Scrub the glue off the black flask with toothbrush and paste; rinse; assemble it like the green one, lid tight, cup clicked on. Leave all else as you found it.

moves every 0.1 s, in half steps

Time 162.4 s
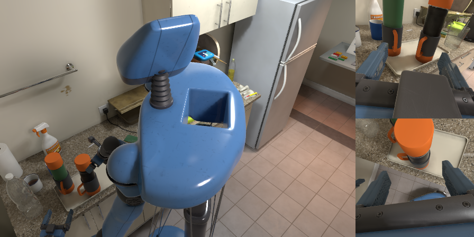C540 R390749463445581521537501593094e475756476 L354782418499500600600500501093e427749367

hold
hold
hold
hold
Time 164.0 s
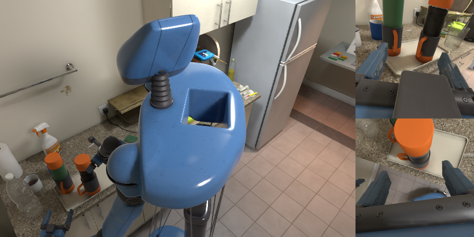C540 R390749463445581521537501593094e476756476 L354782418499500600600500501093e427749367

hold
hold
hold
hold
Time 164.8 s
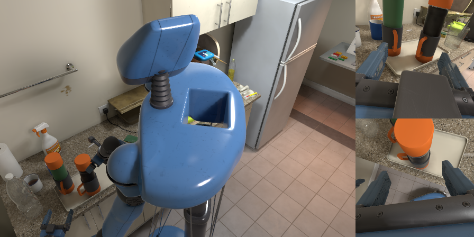C540 R390749463445581521537501593094e476756476 L354782418499500600600500501093e427749367

hold
hold
hold
hold
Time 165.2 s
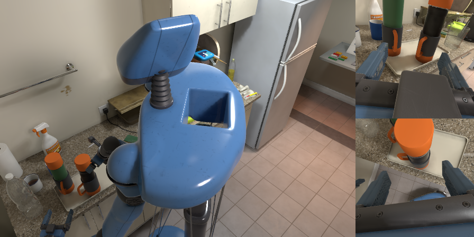C540 R390749463445581521537501593094e476756476 L354782418499500600600500501093e427749367

hold
hold
hold
hold
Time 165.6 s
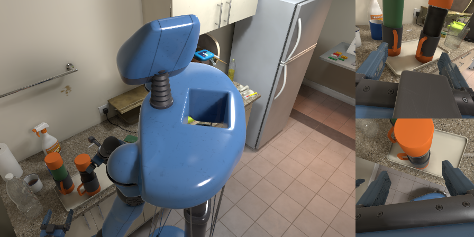C540 R390749463445581521537501593094e476756476 L354782418499500600600500501093e427749367

done
